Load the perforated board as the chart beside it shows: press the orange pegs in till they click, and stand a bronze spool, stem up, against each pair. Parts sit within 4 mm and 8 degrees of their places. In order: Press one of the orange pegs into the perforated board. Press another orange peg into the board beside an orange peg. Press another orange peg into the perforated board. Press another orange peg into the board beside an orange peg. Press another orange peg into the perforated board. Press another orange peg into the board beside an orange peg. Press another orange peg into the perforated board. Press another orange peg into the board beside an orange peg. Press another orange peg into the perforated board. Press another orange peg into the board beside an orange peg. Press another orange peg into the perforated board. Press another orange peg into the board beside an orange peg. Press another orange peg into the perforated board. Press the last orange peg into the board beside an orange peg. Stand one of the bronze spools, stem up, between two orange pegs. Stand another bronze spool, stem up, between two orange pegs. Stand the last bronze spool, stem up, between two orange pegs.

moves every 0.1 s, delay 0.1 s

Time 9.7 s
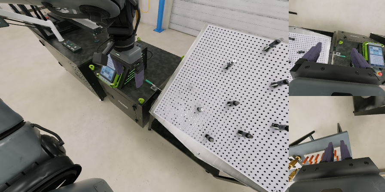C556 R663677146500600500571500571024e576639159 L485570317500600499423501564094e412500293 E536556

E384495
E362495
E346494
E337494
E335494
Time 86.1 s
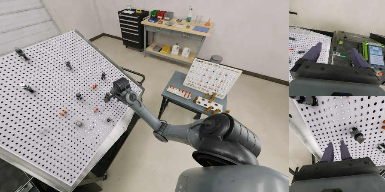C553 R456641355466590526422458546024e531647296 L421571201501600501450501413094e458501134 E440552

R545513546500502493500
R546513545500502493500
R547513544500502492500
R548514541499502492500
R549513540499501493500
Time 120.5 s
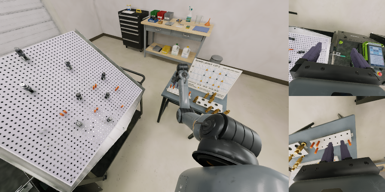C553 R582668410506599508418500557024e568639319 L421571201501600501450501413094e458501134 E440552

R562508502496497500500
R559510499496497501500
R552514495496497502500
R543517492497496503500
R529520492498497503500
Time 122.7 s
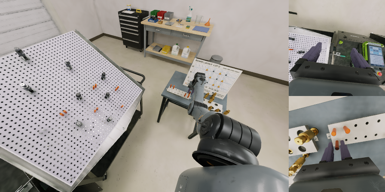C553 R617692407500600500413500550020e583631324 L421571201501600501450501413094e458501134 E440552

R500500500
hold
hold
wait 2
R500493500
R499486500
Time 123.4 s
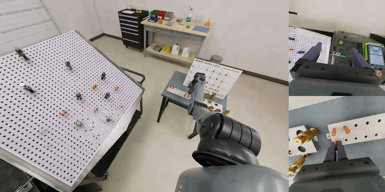C553 R617692407500600500413500550010e583631324 L421571201501600501450501413094e458501134 E440552

R495481502
R489478503500501500500
R475477506501503499500
R461478507502504499500
R448482504503504498500
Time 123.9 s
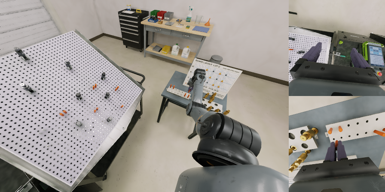C553 R609680409501600502415500552010e577634323 L421571201501600501450501413094e458501134 E440552

R441487501503504498500
R438492497504503499500
R437494494505502499500
R437496490505501500500
R438496487504500501500e477514481
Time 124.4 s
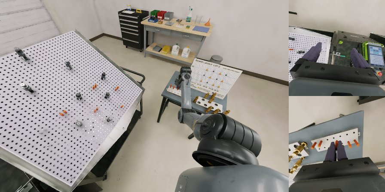C553 R576674408505599510418498557010e564643314 L421571201501600500450501413094e458501134 E440552

R438495484504500502500e477513480
R439495481505500502500e481512478
R440495478505499503500
R442494475504498504500
R443491473503498505500
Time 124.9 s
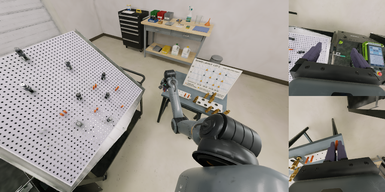C553 R542671397501598519418490556010e555649302 L421571201501600500450501413094e458501134 E440552

R444489471503498506500
R446487468503498507500
R447486465503498507500
R449484464503498508500
R451482462502498508500
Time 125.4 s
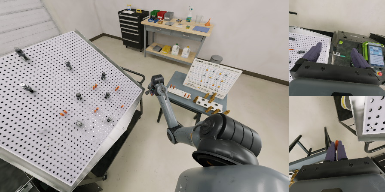C553 R512664379488596525418477552010e548653289 L421571201501600500450501413094e458501134 E440552

R453480460501497509500
R454478459501497509500
R456476458501497509500
R458476457501497510500e487501480
R460477458500496510500
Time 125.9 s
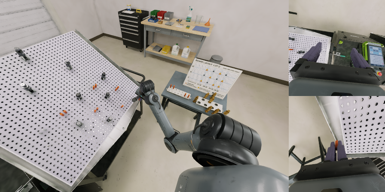C553 R486652356471592527421461547010e543654279 L421571201501600501450501413094e458501134 E440552

R462479461500496509500
R466485469500496507500
R470493477500496506500
R472504487500497505500
R473514495
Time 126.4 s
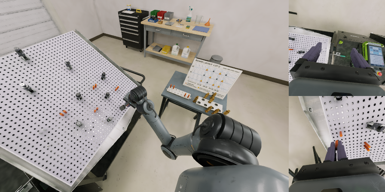C553 R466645338456586524424450541010e539654273 L421571201501600501450501413094e458501134 E440552

R478520502500499501500
R484522506
R490519505
R494512503
R497505502
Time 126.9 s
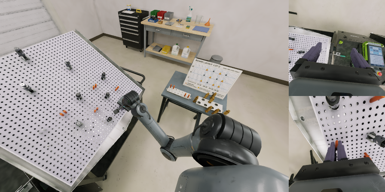C553 R458654339455586524424449541010e539654273 L421571201501600501450501413094e458501134 E440552

hold
hold
R501500500
hold
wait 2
R498504501
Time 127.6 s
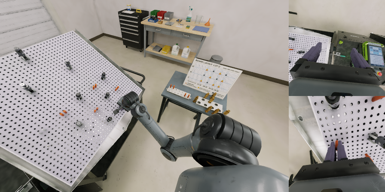C553 R457655340455586524424449541010e539654273 L421571201501600501450501413094e458501134 E440552

R496508503
R495510503
R495509503
R496510502
R496510502
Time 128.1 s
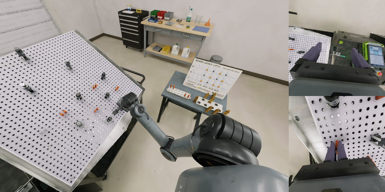C553 R455659341455586524424449540010e538654272 L421571201501600501450501413094e458501134 E440552

R498506501
R501501500500500500500
R501500500
hold
hold
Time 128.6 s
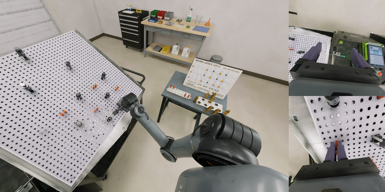C553 R455659341454586524424448540010e538654272 L421571201501600501450501413094e458501134 E440552

R501500500500500500514
hold
hold
hold
hold
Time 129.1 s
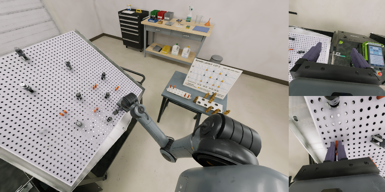C553 R455659341454586524424448540017e538654272 L421571201501600501450501413094e458501134 E440552

hold
hold
hold
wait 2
R503494498
R507487496
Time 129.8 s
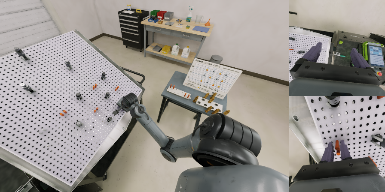C553 R456658341454586524424448540024e538654272 L421571201501600501450501413094e458501134 E440552

R511483496500501499500
R515482498
R522486506500502497500
R530493516499504495500
R540500528499505494500
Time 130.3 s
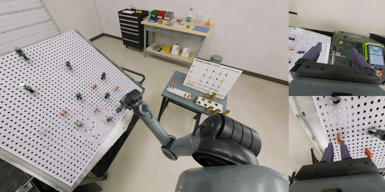C553 R467651343459588526424452543024e541654275 L421571201501600501450501413094e458501134 E440552

R546506535498506492500
R549512539498507491500e506499515
R550514541498506491500
R550516539497506491500
R550516539497505491500
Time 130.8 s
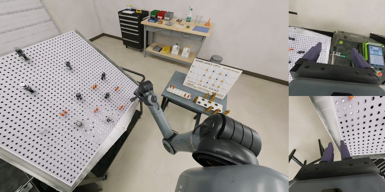C553 R493657364476594525423466554024e543654283 L421571201501600501450501413094e458501134 E440552

R551517538497505492500
R552518535496505493500
R553519532496504493500
R554518531495503494500
R555517529495503495500
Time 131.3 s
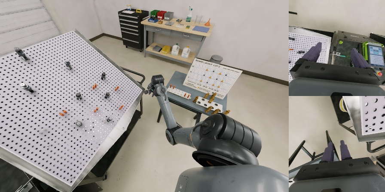C553 R522667383490598518424481562024e549652294 L421571201501600501450501413094e458501134 E440552

R556516527495503495500
R558516523494503495500
R559514520494503496500
R560511518494503497500
R559509516494503498500
